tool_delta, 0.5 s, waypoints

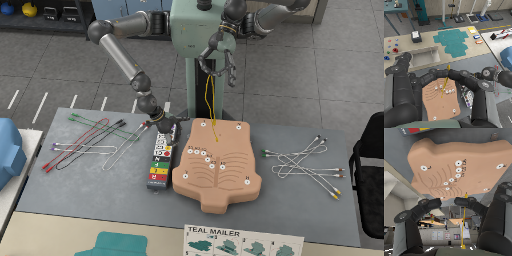R -79 1326 923, 50 86 -11, 22 0 98, 23, tips 0 -21 129, 23 98 133, 0 19 131, -23 98 133. L 45 931 906, -36 60 -71, -90 -2 44, 0, tips 0 9 130, 23 -78 145, 0 -5 132, -23 -77 145. Base. Camera 1571, -2 81 59, 100 2 0

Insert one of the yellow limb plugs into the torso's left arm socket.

R500493508499496496499t500500501i500504496m500499500r500505495 L505533508499500500500t500494496i500501500m500511493r500500500 B500500500
